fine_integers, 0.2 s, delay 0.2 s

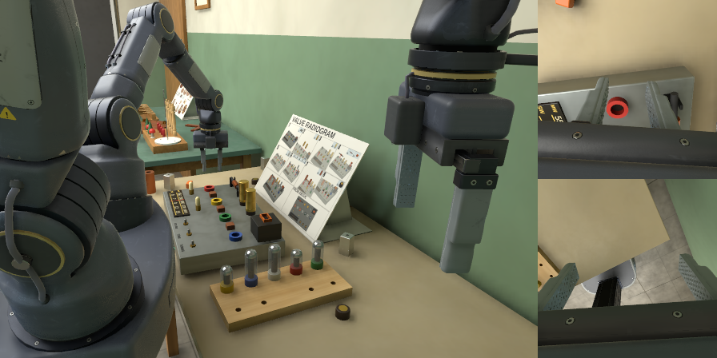R 421 -336 374, 0 0 -100, -21 -98 0, 110. L 302 634 108, -1 0 -100, 99 -11 0, 40. Base. Camera 205 -620 538, 21 91 -35, 97 -22 1
42056,-33637,37412,-31187,3386,30,11000,30214,63393,10831,-23400,-20940,88,3972,0,0,0

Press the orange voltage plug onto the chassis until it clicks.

42064,-33602,37418,-31189,3386,29,11000,23814,71536,8280,-25396,-18454,58,3972,9,-8,0
